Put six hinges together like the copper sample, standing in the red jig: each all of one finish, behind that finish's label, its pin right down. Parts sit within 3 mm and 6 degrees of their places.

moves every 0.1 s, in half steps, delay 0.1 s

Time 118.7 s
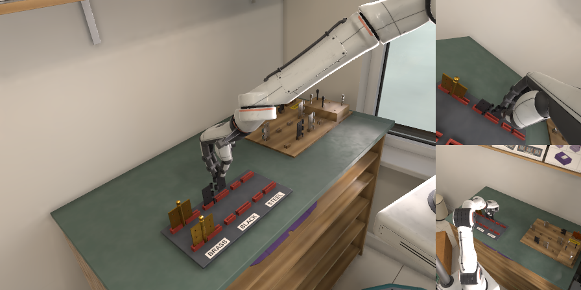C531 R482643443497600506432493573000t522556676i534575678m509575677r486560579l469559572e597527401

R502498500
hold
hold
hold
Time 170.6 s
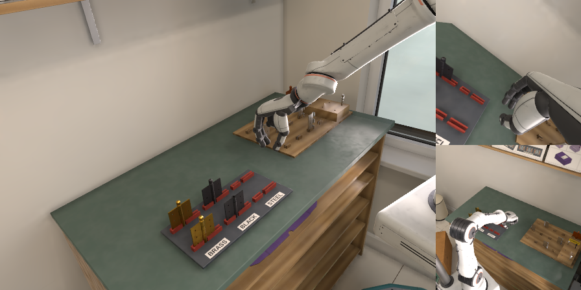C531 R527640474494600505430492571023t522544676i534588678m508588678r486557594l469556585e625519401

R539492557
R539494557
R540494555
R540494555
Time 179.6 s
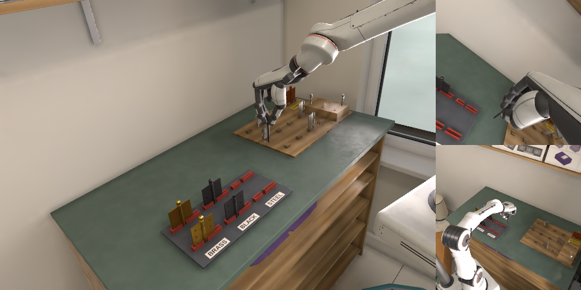C531 R523617468495600508431490572000t523555676i534575678m509574678r486561579l469560572e636518393

R443500409
R443500409
R444500412
R444500410
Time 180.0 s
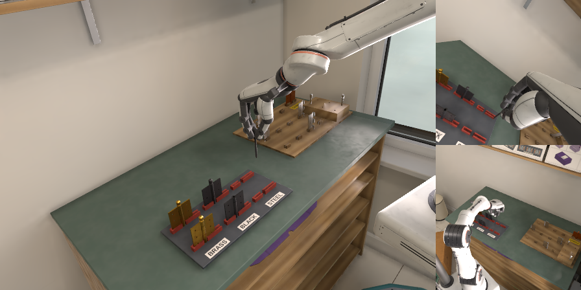C531 R510617448495599509431490572000t523555676i534575678m509574678r486561579l469560572e633518394

R446500412
R451500417
R457500427
R467502444
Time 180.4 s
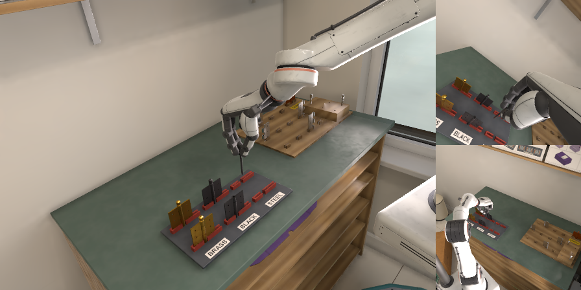C531 R498617428495599509431490572000t523555676i534575678m509574678r486561579l469560572e625519394

R475508461
R487518478
R495522488
R499520496t500511497i498494498m499494497
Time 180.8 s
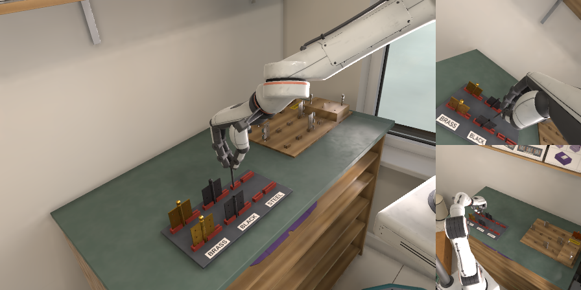C531 R492619419495600508431490572000t523555676i534575678m509574678r486561579l469560572e619520393

R502512500t500509498i499495499m500495498
R504504501500500502500
R502498500t500509497
Ri498495498
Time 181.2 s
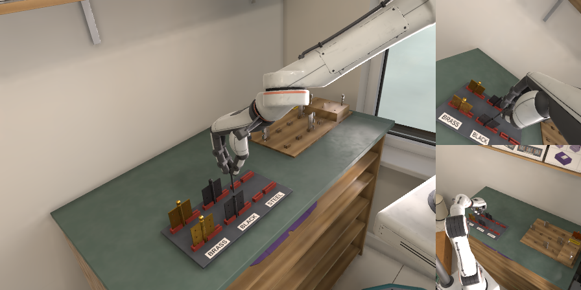C531 R492623418494600508431491572000t523555677i534575678m509575678r486561579l469560572e617520393

hold
hold
hold
R504498501
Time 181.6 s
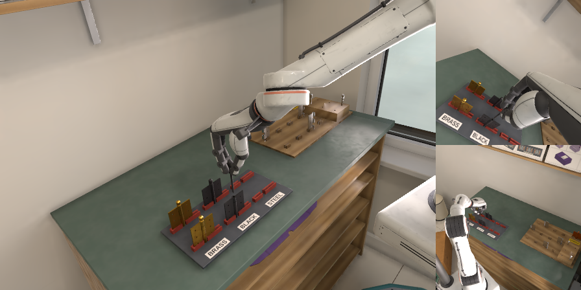C531 R492622418494600508431490572000t523554676i534575678m509575678r486561579l469560572e617520393

R505498503
hold
hold
hold
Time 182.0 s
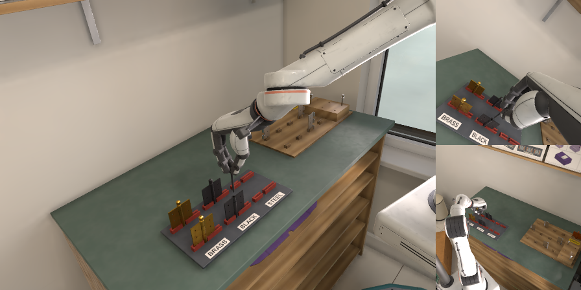C531 R492622418494600508431490572000t523554676i534575678m509575678r486561579l469560572e618520393

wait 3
R502502500
R502506500
R502510500500500502500
R502510499
R502510499
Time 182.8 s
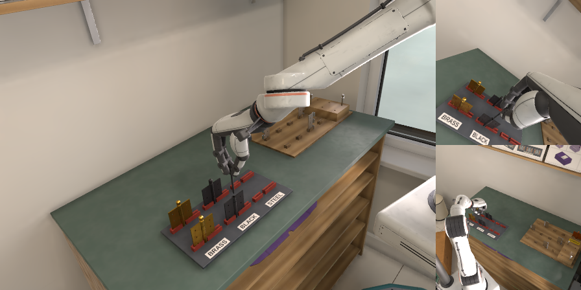C531 R492624418494600508431490572000t523554676i534575678m509575678r486561579l469560572e617520393

R502508500
R502510500
R502510500
R502510500
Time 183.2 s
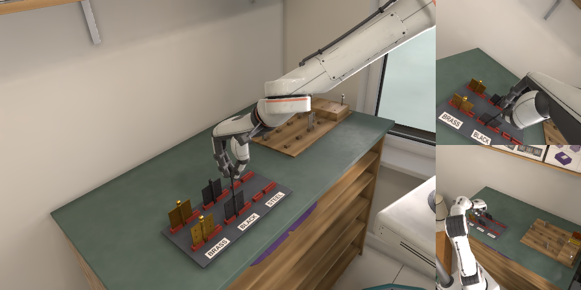C531 R492626418493599508431490572000t523554676i534575678m509575678r486561579l469560572e616520393

R504508501
R504506501
hold
R502500500
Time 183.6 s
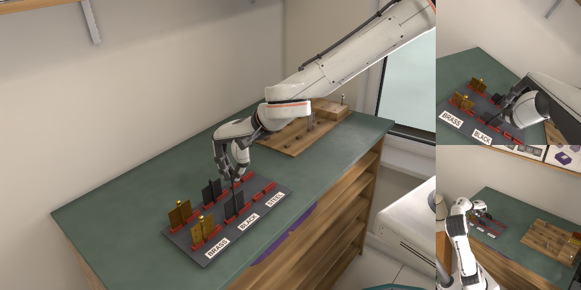C531 R492629418493599508431490572000t523554676i534575678m509575678r486561579l469560572e616521393

hold
hold
R502510499
R502522499502500500500
R502532500
